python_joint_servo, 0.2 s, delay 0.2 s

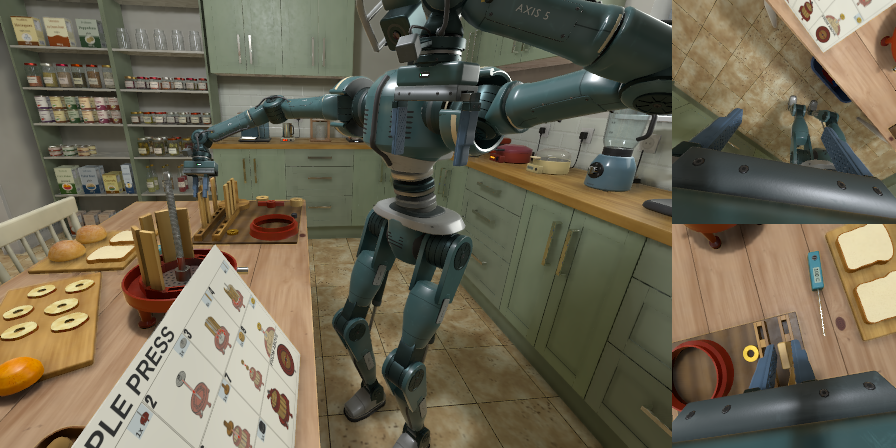R joints 87 70 -118 47 -40 67 85, 462 -582 161, 24 37 -89, 83 -56 -1, 22. L joints 125 73 -96 123 114 -107 52, 329 306 420, 0 0 -100, 0 -100 0, 110. Torso joints 467. Base. Camera 743 633 490, -56 -75 -35, -81 59 2
right.servo_j([1.523, 1.222, -2.064, 0.817, -0.692, 1.176, 1.488])
right.gripper.move(0.022)
left.servo_j([2.176, 1.279, -1.677, 2.138, 1.982, -1.870, 0.912])
left.gripper.move(0.110)
torso.move(0.467)
base.move(0.000, 0.000, 0.000)

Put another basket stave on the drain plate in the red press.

right.servo_j([1.502, 1.215, -2.060, 0.808, -0.679, 1.165, 1.477])
